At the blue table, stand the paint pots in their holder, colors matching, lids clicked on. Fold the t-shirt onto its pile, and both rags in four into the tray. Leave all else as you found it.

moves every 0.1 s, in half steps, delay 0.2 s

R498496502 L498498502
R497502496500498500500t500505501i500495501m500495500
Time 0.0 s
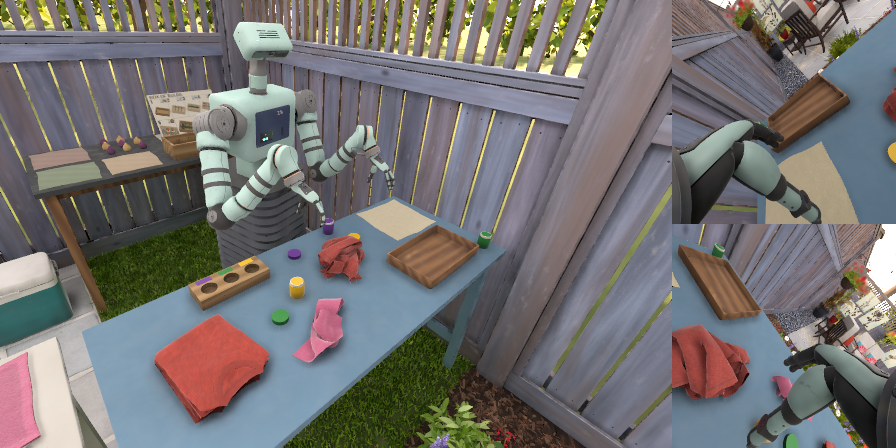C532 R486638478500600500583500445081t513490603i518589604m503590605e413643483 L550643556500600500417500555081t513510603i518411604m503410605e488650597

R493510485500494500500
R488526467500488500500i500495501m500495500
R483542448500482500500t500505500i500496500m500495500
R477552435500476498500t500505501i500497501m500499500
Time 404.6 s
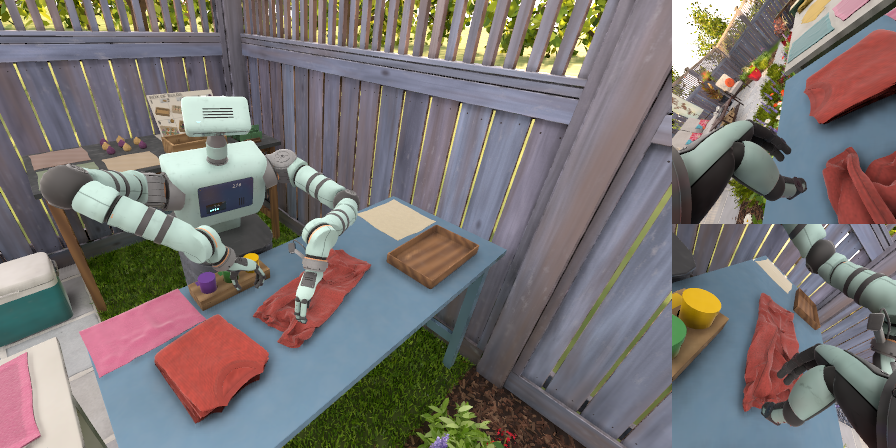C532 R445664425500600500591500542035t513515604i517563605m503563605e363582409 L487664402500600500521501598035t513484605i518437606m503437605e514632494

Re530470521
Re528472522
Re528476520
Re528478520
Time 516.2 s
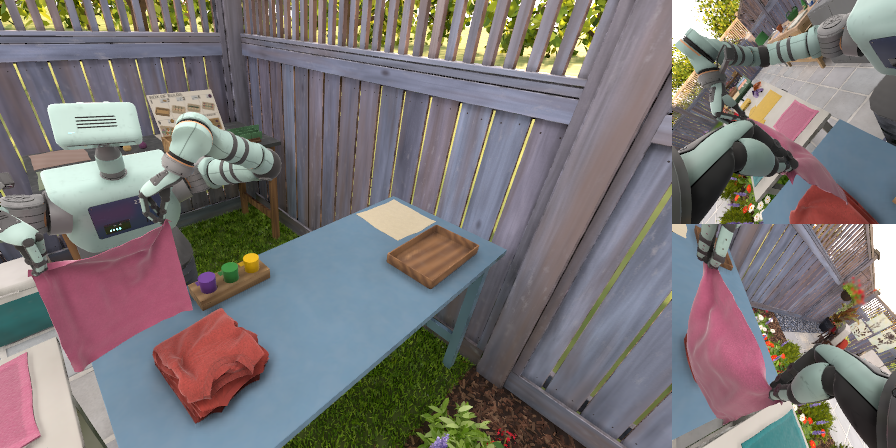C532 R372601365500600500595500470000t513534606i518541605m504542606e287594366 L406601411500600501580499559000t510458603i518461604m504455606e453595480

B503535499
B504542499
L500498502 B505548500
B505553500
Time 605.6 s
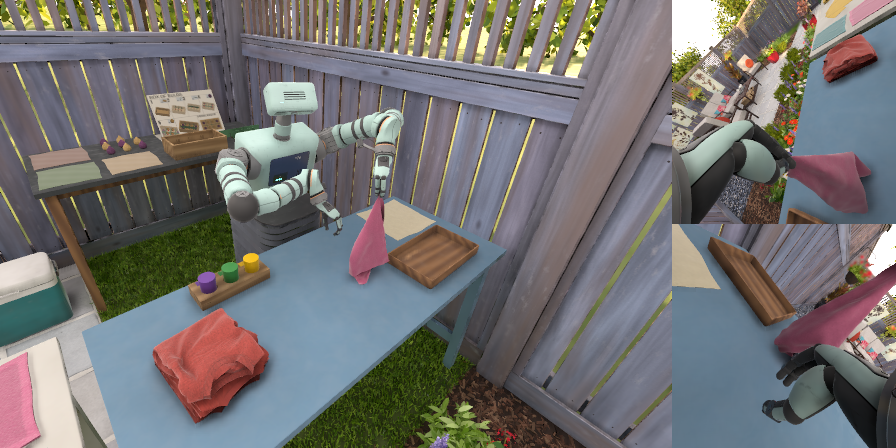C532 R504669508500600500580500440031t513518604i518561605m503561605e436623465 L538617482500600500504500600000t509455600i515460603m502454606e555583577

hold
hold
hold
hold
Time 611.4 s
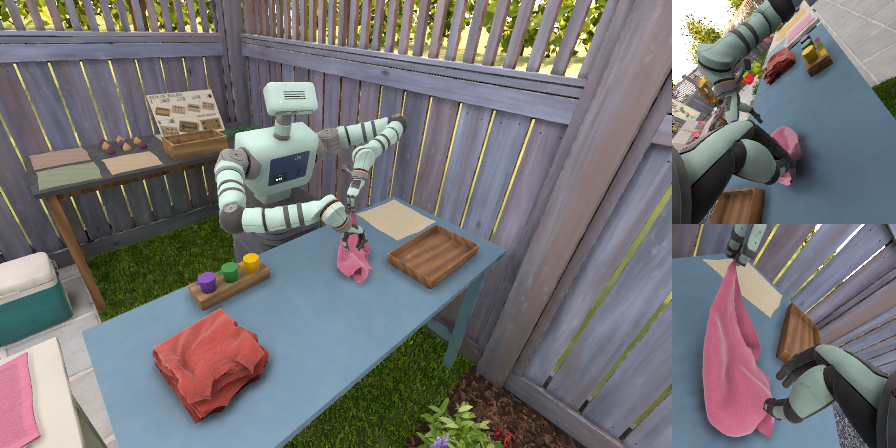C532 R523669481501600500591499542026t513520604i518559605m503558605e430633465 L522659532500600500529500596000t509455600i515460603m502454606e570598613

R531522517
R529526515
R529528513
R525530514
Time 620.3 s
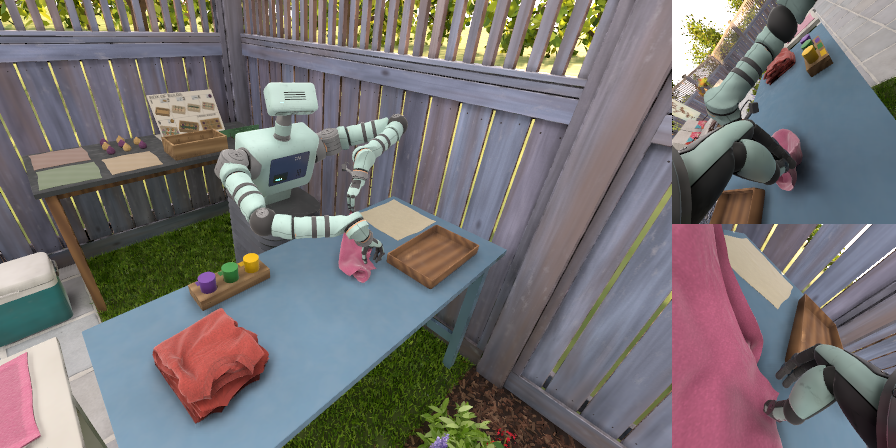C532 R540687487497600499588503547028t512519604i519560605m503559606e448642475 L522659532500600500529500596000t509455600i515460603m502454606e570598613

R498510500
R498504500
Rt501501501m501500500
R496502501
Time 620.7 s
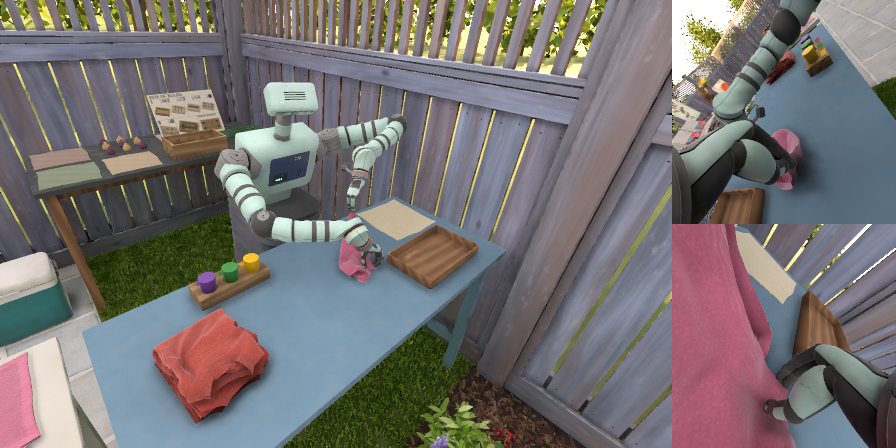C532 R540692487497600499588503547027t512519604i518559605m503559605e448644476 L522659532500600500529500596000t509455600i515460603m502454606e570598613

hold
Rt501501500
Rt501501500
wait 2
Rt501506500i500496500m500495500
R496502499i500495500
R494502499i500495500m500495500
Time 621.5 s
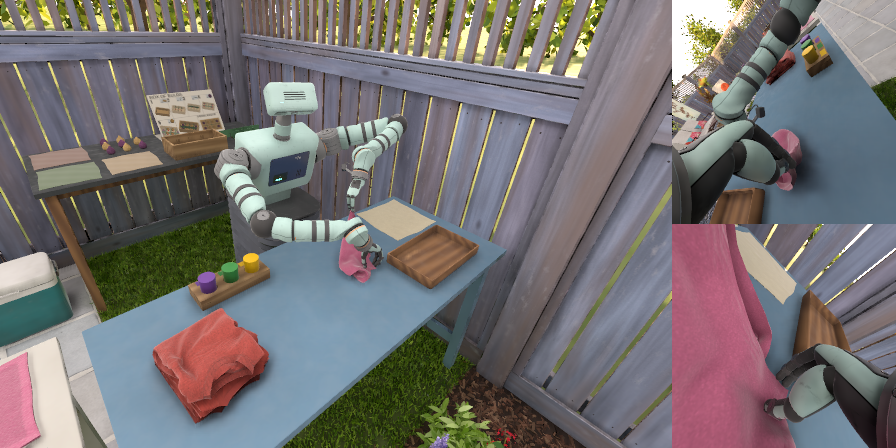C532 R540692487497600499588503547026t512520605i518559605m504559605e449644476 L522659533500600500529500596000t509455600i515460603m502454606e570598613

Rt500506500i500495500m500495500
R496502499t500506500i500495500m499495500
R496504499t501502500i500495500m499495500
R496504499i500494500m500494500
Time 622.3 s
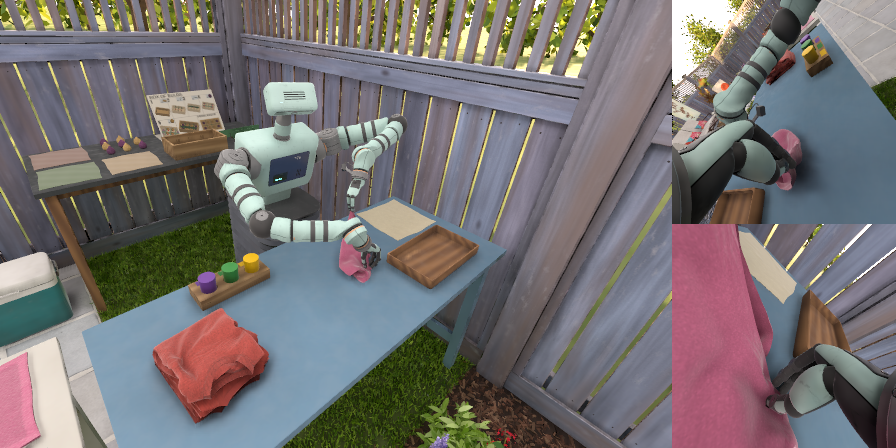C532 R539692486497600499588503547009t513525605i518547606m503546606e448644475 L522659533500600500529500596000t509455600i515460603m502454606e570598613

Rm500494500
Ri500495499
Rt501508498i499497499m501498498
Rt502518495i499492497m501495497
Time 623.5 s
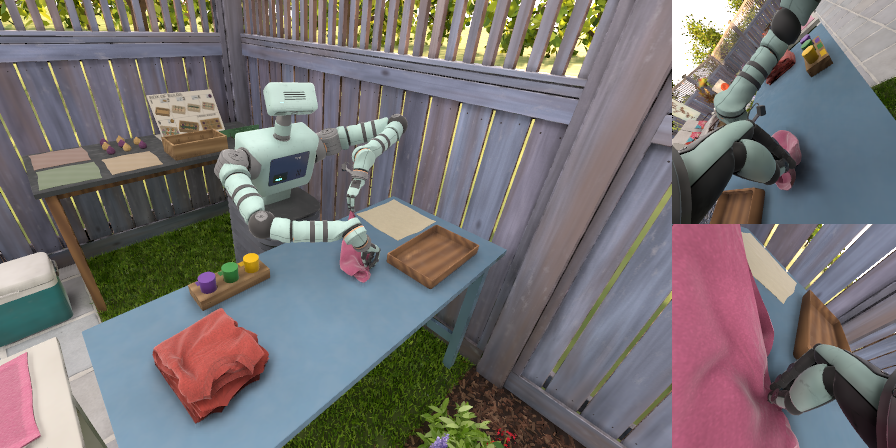C532 R538692487497600499588503547000t513530604i517539605m503538605e447644475 L522659533500600500529500596000t509455600i515460603m502454606e570598613

R500472498
R500466498
R500466498
R502466498
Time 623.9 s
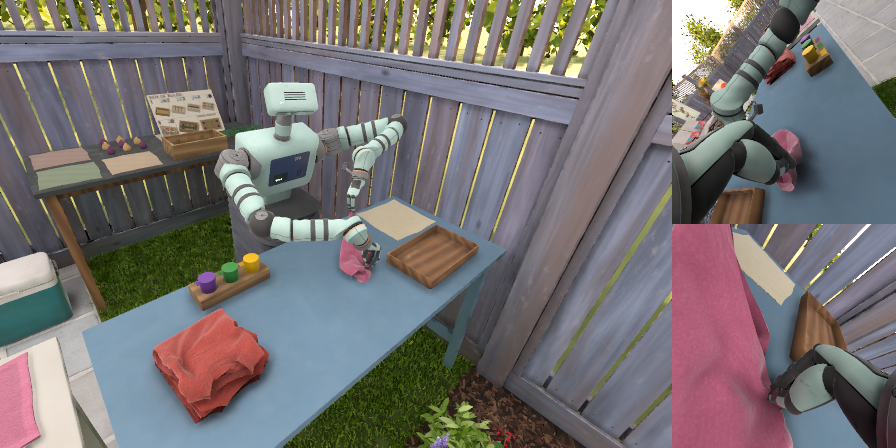C532 R539689486497600499588503547000t514531604i518539604m502537605e447643475 L522659532500600500529500596000t509455600i515460603m502454606e570598613

R501466496
R499466496
R500468498
R500474500
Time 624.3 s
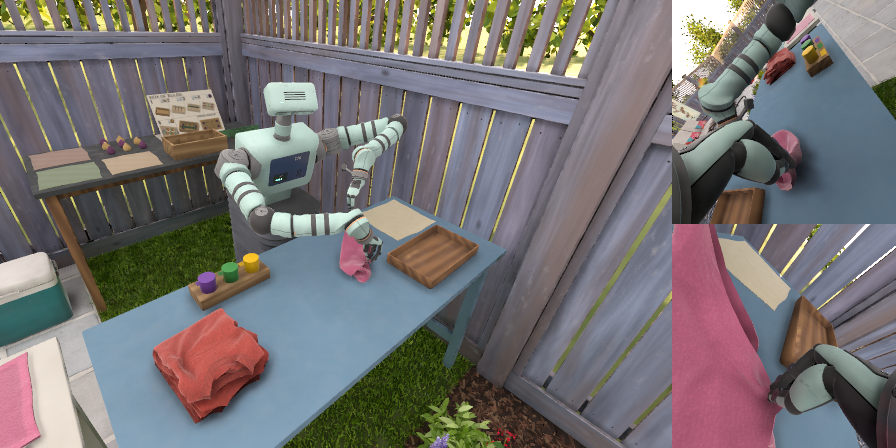C532 R540682485497600499588503547000t514531604i518539604m502537605e448639474 L522659532500600500529500596000t509455600i515460603m502454606e570598613

R500482500
R498490500
hold
hold
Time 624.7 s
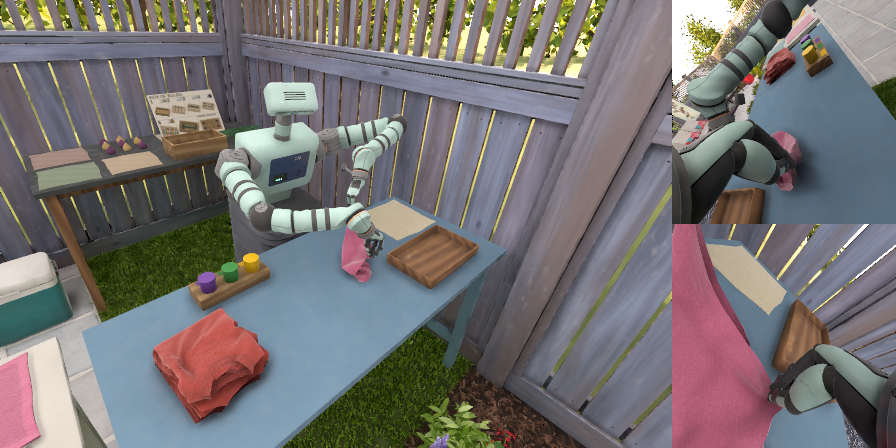C532 R540677485497600499588503547000t514531604i518539604m502537605e449636474 L522659532500600500529500596000t509455600i515460603m502454606e570598613

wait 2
R498490500 L498492500500498500500
R500482498500502498500 L498486498500494500500
R501470496500504498500 L498476498500490500500
R503460495500504498500 L499466496500486500500
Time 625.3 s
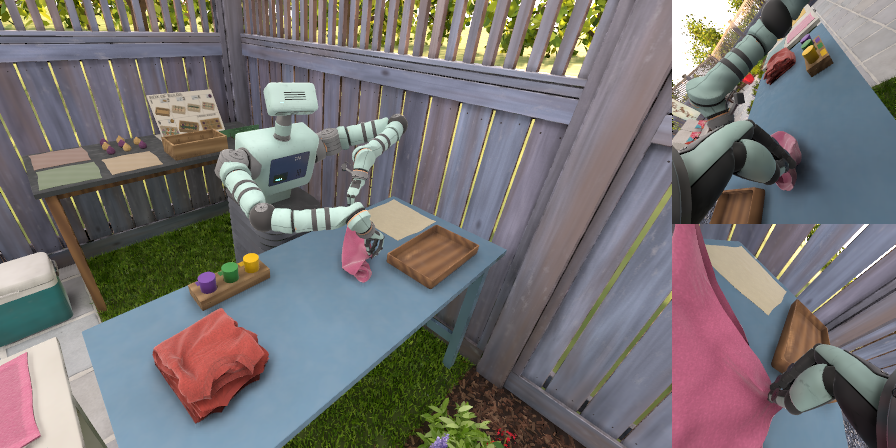C532 R540676485497600499588503547000t514531604i518539605m502537605e449636474 L522659532500600500528500596000t509455600i515460603m502454606e570598614

R503452495500506498500 L499462496500482500500
R503450493502506498500 L499460496500482500500
R505450493502506500500 L500460498500482500500e489472498
R505450493500506500500 L499460496500482500500
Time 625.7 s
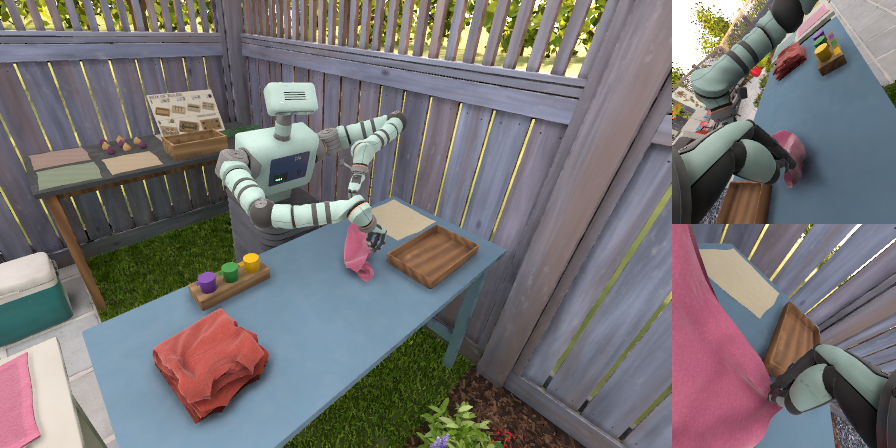C532 R541669484499600499590502544000t514531604i518539605m502537605e449632473 L523653532500600500518500598000t509455600i515460603m502454606e569594614

R505450493500508498500 L499460496502482500500
R503452493500508498500 L499462496502480500500
R503450493500506498500 L499460496500480500500
R505450493500506498500 L500460498500482498500
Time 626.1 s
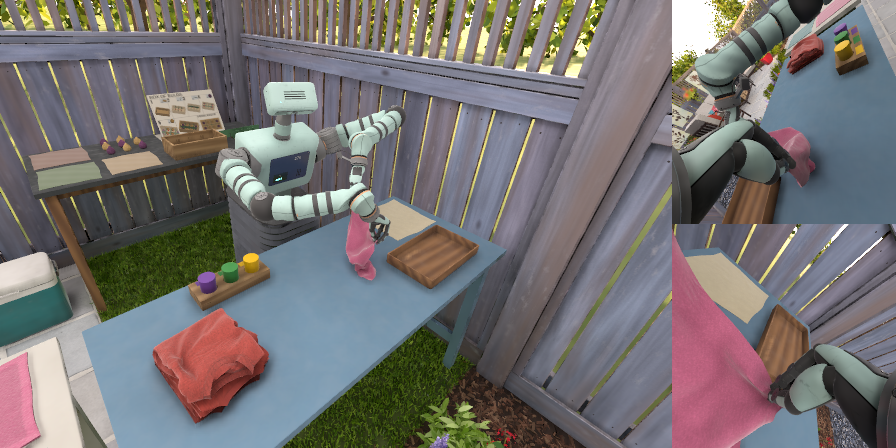C532 R543658482499600500592501539000t514531604i518539605m502537605e451626473 L523645531500600500504500600000t509455600i515460603m502454606e567588613

R505450495500506498500 L500462498500482498500
R505450495500506500500 L500462498500480500500
R505450493500506500500 L500462498500480500500
R503450493500506500500 L498462498500480500500
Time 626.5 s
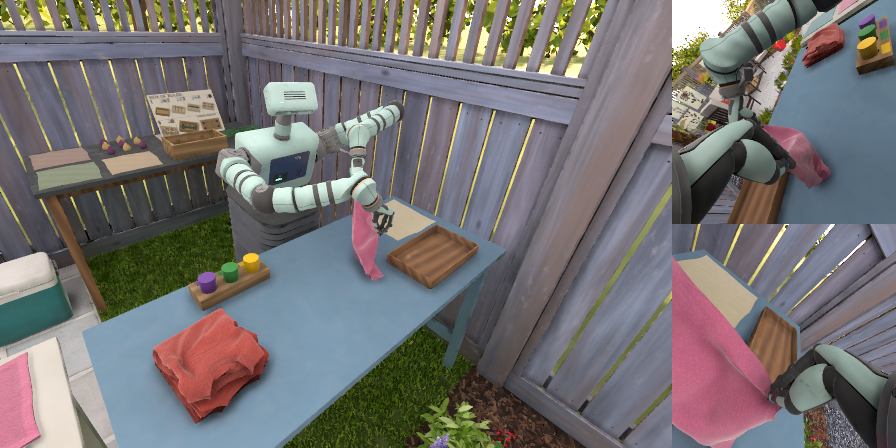C532 R544648480500600500594500535000t514531604i518539605m502537605e452620474 L523637530500600500490500599000t509455600i515460603m502454606e565583613

R503452493500508500500 L498462498500480500500
R505452493500508498500 L498462498500480498500
R505450495500506498500t502523490 L498462498500480498500
R503450495500506500500 L498462498500480500500
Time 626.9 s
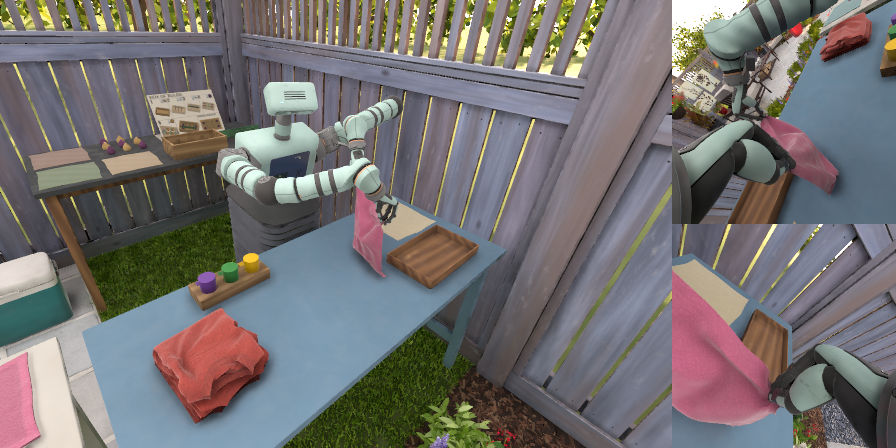C532 R546638478500600500595500530000t514531604i518539605m503537605e454614476 L524629529499600500474499597000t509455600i515460603m502454606e562578612

R503452493500506500500 L500464498500480500500
R503456493498506500500 L500468498500482500500
R501466496 L498474498500486500500
R500478500500504498500 L496482501500492498500
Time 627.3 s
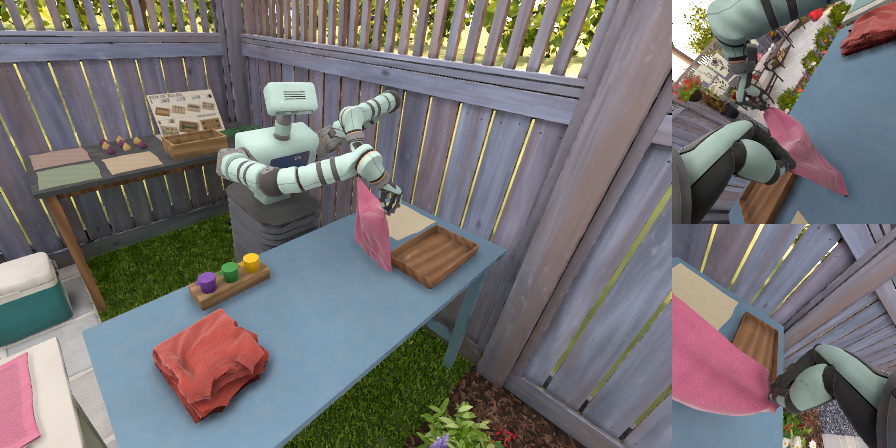C532 R548628477500600501597500525000t514532604i518540605m503537605e457607479 L524621529500600500460500592000t509455600i515460603m502454606e558573611

R498490500 L498490500500496498500
hold
hold
hold
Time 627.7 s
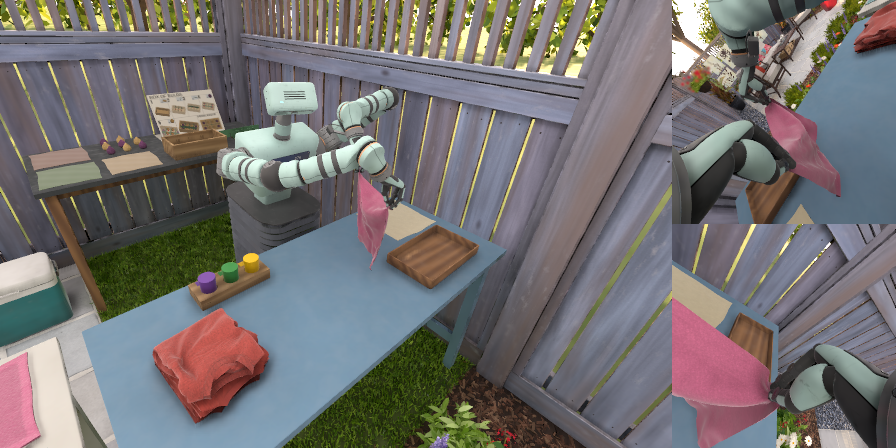C532 R548623476501600500597499523000t514532604i518540605m503537605e458604481 L524618528500600500453500588000t509455600i515460603m502454606e556570610

hold
hold
hold
hold
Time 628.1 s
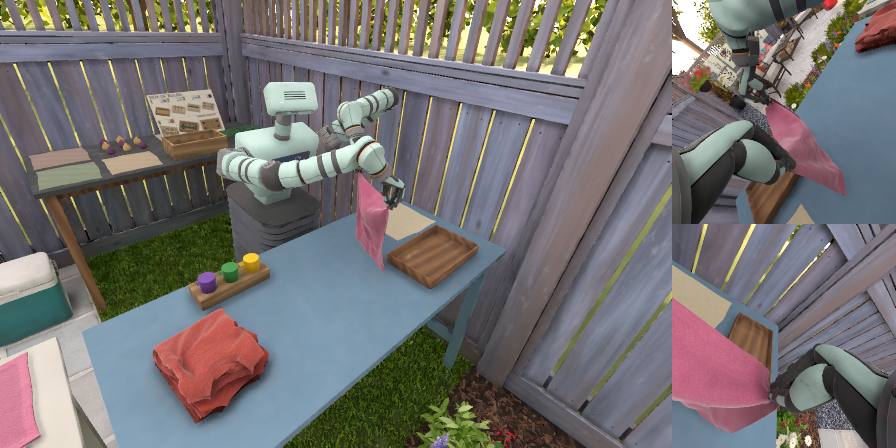C532 R548623476501600500597499523000t514532604i518540605m503537605e458604481 L524618528500600500453500588000t509455600i515460603m502454606e556570610

hold
R496496501 L496498499
hold
hold
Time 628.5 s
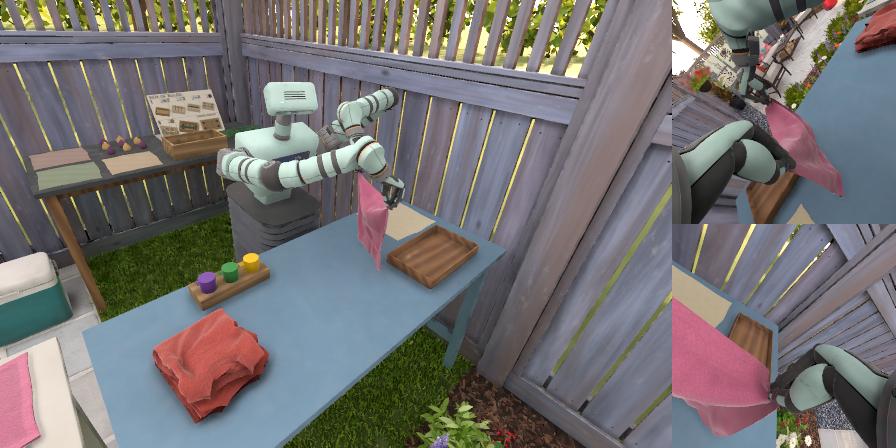C532 R548623476501600500597499523000t514532604i518540605m503537605e458604480 L524618528500600500453500588000t509455600i515460603m502454606e556570610

hold
hold
hold
hold
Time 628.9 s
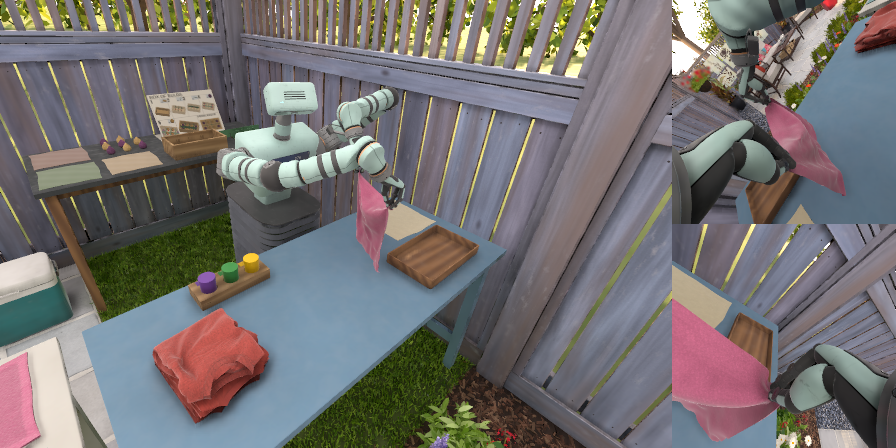C532 R548623476501600500597499523000t514532604i518540605m503537605e458604480 L524618528500600500453500588000t509455600i515460603m502454606e556570610

hold
hold
hold
hold
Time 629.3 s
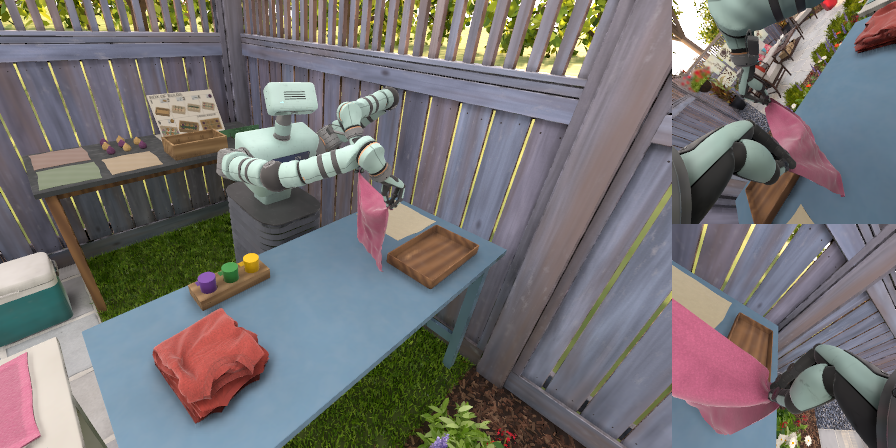C532 R548623476501600500597499523000t514532604i518540605m503537605e458604480 L524618528500600500453500588000t509455600i515460603m502454606e556570610

hold
hold
hold
hold
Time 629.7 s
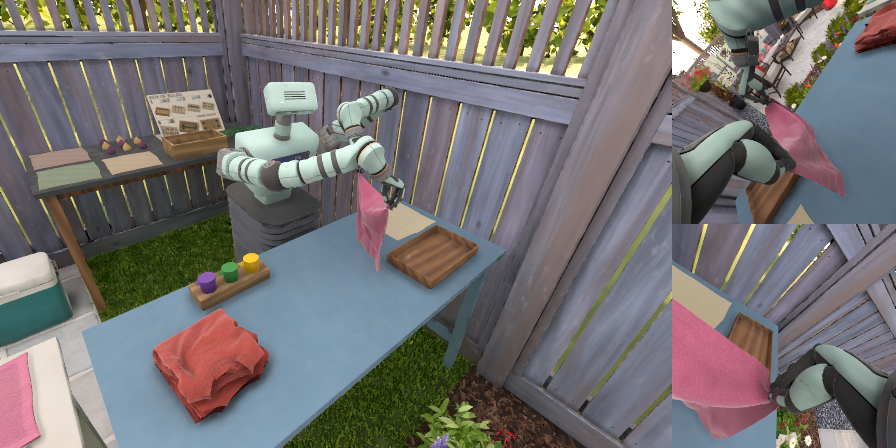C532 R548623476501600500597499523000t514532604i518540605m503537605e458604480 L524618528500600500453500588000t509455600i515460603m502454606e556570610

hold
hold
hold
hold
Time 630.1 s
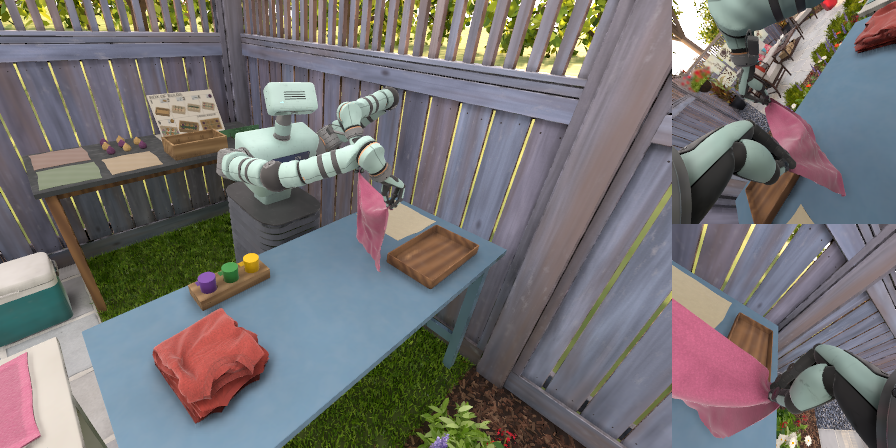C532 R548623476501600500597499523000t514532604i518540605m503537605e458604480 L524618528500600500453500588000t509455600i515460603m502454606e556570610

hold
hold
hold
R498504502 L500500502
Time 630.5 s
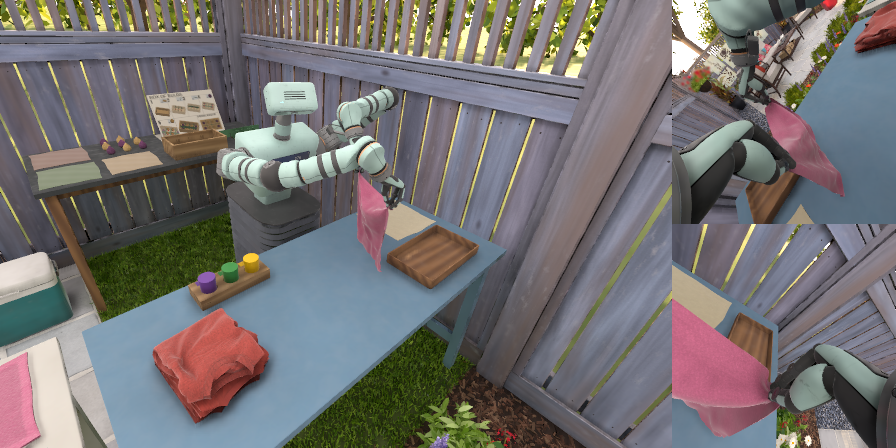C532 R548623476501600500597499523000t514532604i518540605m503537605e458604480 L524618528500600500453500588000t509455600i515460603m502454606e556570610

R499512504500500502500 L501506504
R503522506e509506505 L503516506
R503532504 L505524505
R494536501 L496530503
R485536494500498500500 L485530496500498500500
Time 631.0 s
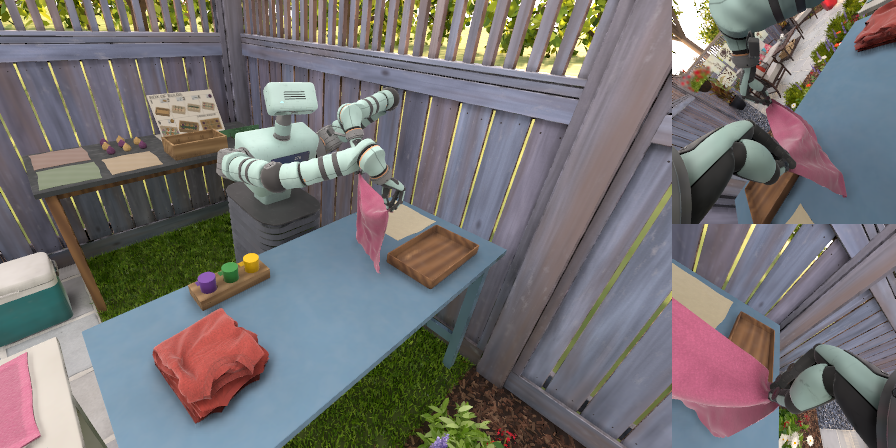C532 R549626476500600500597500523000t514532604i518540605m503537605e459605481 L524620529500600500453500588000t509455600i515460603m502454606e557571610

R474532490 L474528490
R465526488 L467526487500498500500
R465524486500498500500 L465526486
R465524486 L465526486500498500500
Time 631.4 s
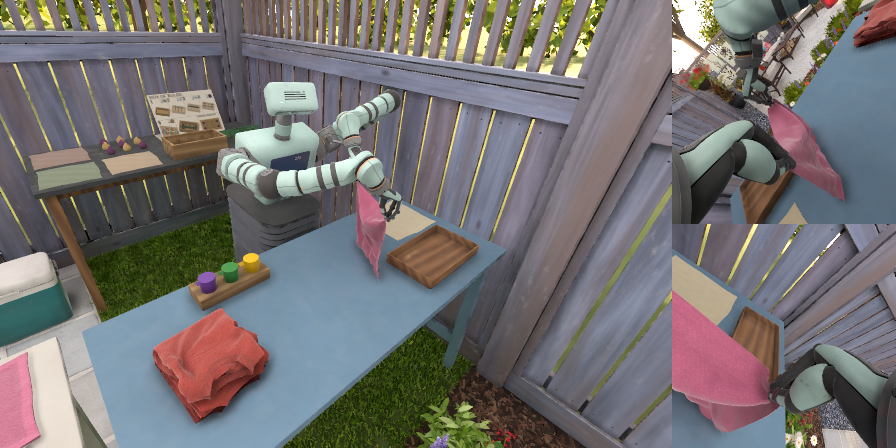C532 R547635475499600500597500524000t514532604i518540605m503537605e455610477 L522627528500600500452500588000t509455600i515460603m502454606e558572606

R465526488 L467526487
R465524486500498500500 L467524487500498500500
R467524485 L465524488
R467526487 L465524486498498500500
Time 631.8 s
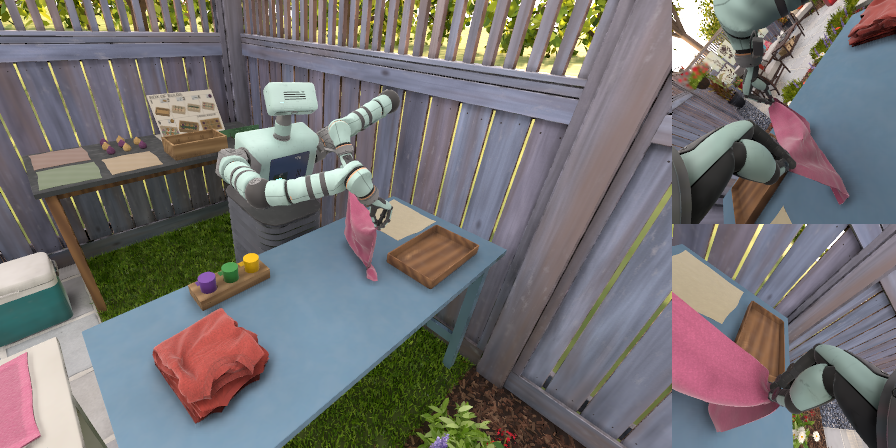C532 R540641472500600500597500524000t514532604i518540605m503537605e447615471 L515633525500600500451500587000t509455600i515460603m502454606e555571597

R465526488500498500500 L467524485
R465524486 L467524487500498500500
R467524487 L467526487
R467524487500498502500 L467526487500498500500
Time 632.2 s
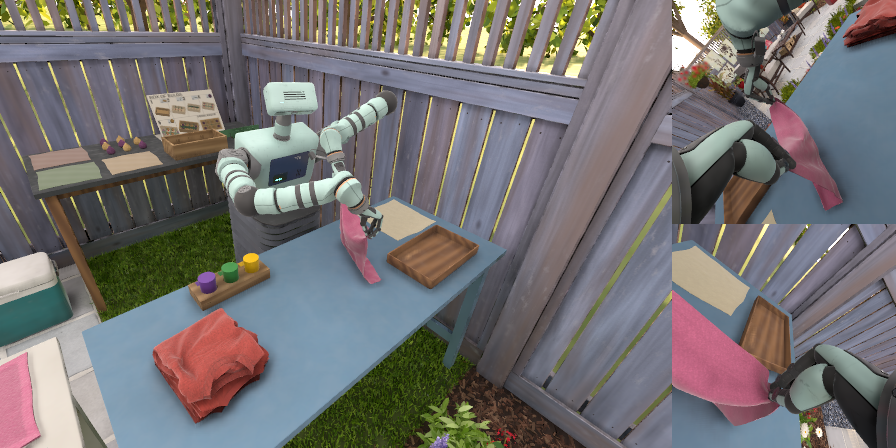C532 R533647469500600500597500526000t514532604i518540605m503537605e440620467 L508639521500600500450500587000t509455600i515460603m502454606e551570587

R467524487 L467524487
R467524487500498500500 L467524487498498500500
R467524487 L467526487
R467524487 L467526487500498502500
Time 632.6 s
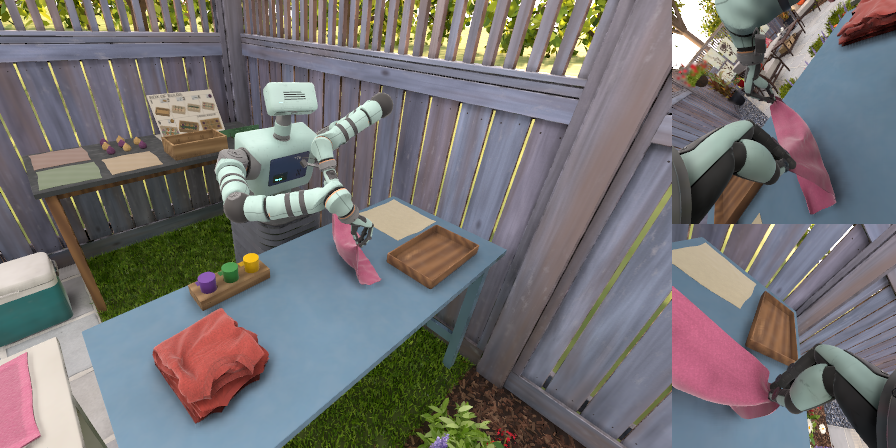C532 R526653465499600500596501527000t514532604i518540605m503537605e433624464 L501646518500600500449500586000t509455600i515460603m502454606e545570577

R467524487500498502500 L467524487
R467526487 L468524489500498500500
R467526487500498500500e471512495 L468524489
R467524487 L467524487498498500500
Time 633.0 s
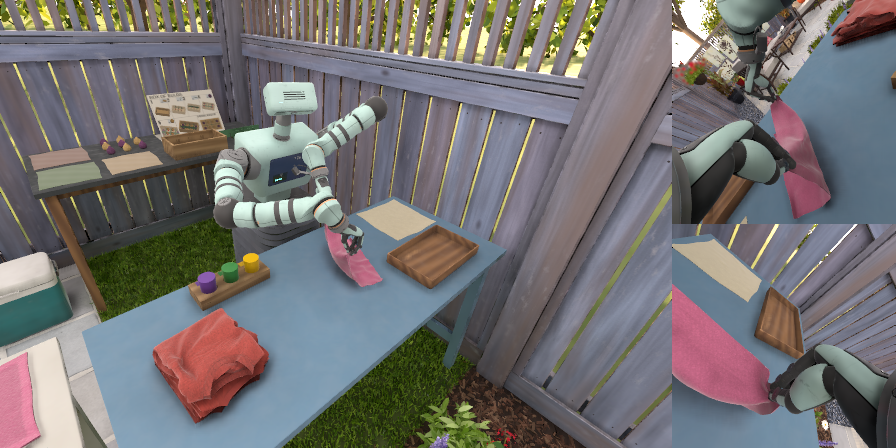C532 R518659462499600500596501528000t514532604i518540605m503537605e426627463 L494652514500600501447499585000t509455600i515460603m502454606e539572568

R470522489 L469524487
R472520491500498500500 L472522491500498500500
R478516491 L481516493
R487508496 L487508496
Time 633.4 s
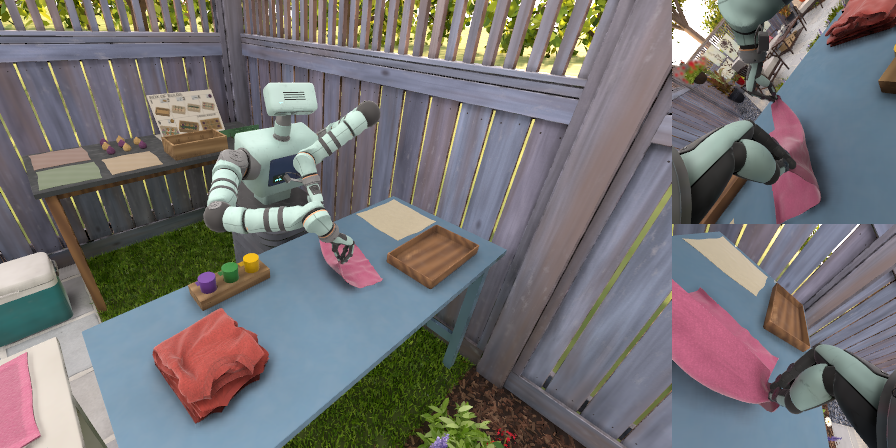C532 R512665459500600500596500529000t514532604i518540605m503537605e419630462 L487658511500600500446500584000t509455600i515460603m502454606e531575560

R494502501 L494502501
hold
hold
hold
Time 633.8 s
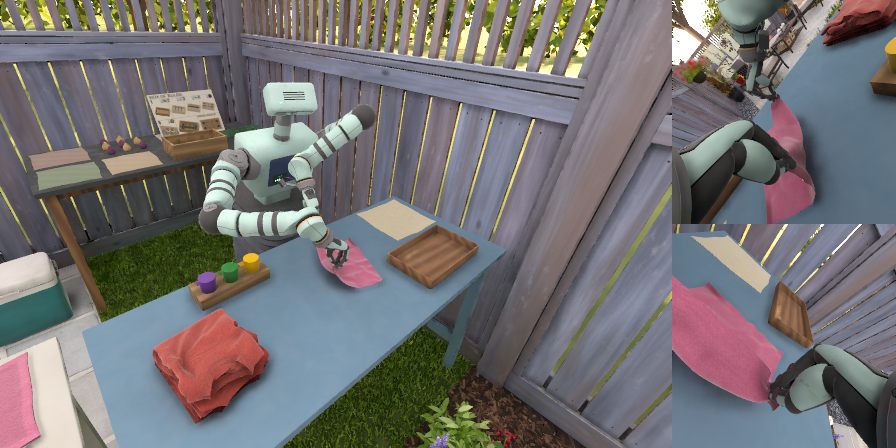C532 R508668457500600500595500530000t514532604i518540605m503537605e416632461 L484661510500600500445500584000t509455600i515460603m502454606e528577556

hold
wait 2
R503496504 L503496504
hold
R503496504
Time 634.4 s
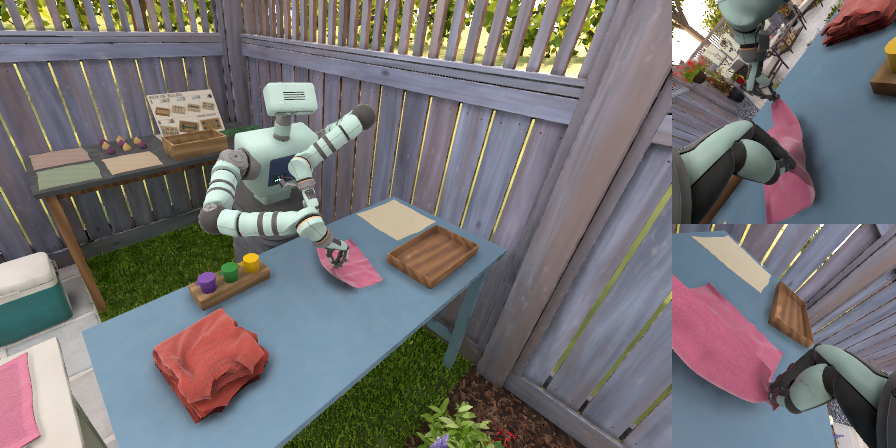C532 R508668457500600500595500530000t514532604i518540605m503537605e415632461 L484661510500600500446500584000t509455600i515460603m502454606e528577556

hold
hold
R503496506 L505498505
R509496507 L512498508500498500500
R518496511500498500500 L518500513
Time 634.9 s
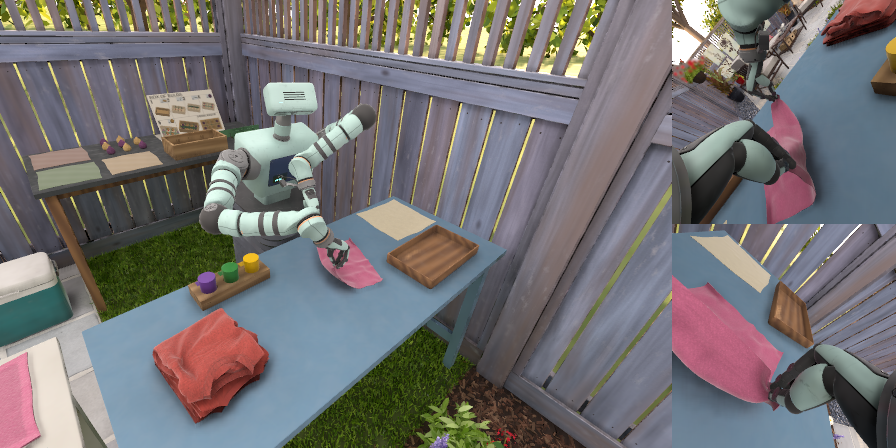C532 R509668457500600500595500530000t514532604i518540605m503537605e416632461 L484661510500600500446500584000t509455600i515460603m502454606e528576557

R525496514 L525500514498498500500
R529496513 L531502517
R531496515500498500500 L533502517500496500500
R531496515 L531502517
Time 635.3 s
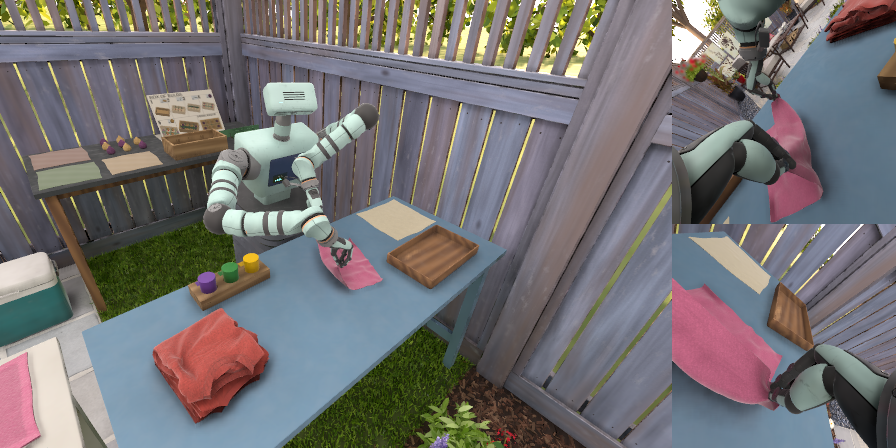C532 R512668459499600500595500531000t514532604i518540605m503537605e420632462 L488661512500600500445500583000t509455600i515460603m502454606e531576558

R529498515498498498500 L529502517500498498500
R529502515498498498500 L529506517500498498500
R527504514500498498500 L529508517500496500500
R527504514500498500500 L529510517500496500500
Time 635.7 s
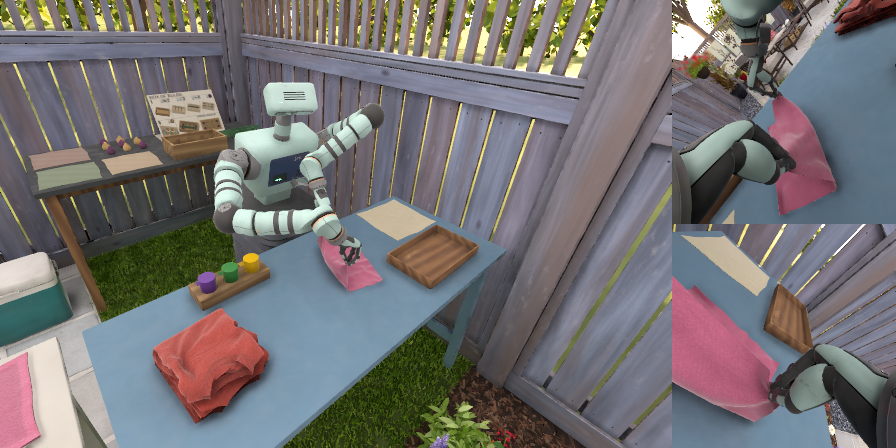C532 R519668462500600500595500532000t514532604i518540605m503537605e426632463 L495662515500600500443500582000t509455600i515460603m502453606e537577562

R527506514500498500500 L529512515500496500500
R525508514500498500500 L527514516500496500500
R525508514 L527514516
R523508514498498498500 L527514518500498500500
